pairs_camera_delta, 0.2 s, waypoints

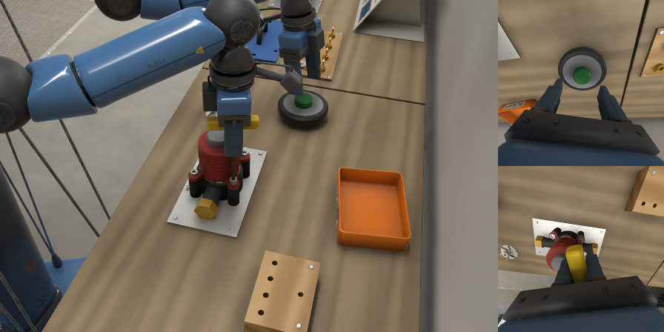R -26 -38 841, -2 72 69, 7 69 -72, 22. L 119 -181 1077, 16 79 59, 55 -57 61, 66. Base. Camera 711, 2 -72 -70

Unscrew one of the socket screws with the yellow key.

R: position x=+0 y=-5 z=-5 rotation rx=+0.0 ry=-1.4 rz=-1.4 grip=-22 | L: position x=+0 y=+0 z=+0 rotation rx=+0.0 ry=+0.0 rz=-0.1 | base forward=+0 left=+0 turn_left=+0.0
